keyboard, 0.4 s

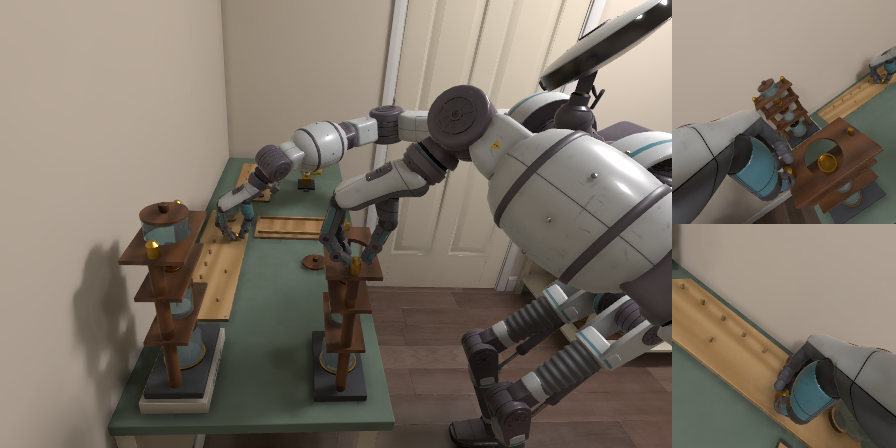R -259 653 1072, 0 100 1, -98 0 -19, 9, tips 21 42 153, 33 69 154, 9 73 154. L 61 351 543, -1 100 -1, 100 1 0, 14, tips 22 -41 153, 34 -76 155, 9 -75 154. Base. Camera 679, 4 49 87, 100 -8 0

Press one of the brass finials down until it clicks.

R> x9 L> f9 x14 thumb 0 -9 -1 index -1 8 -1 middle 0 7 -1
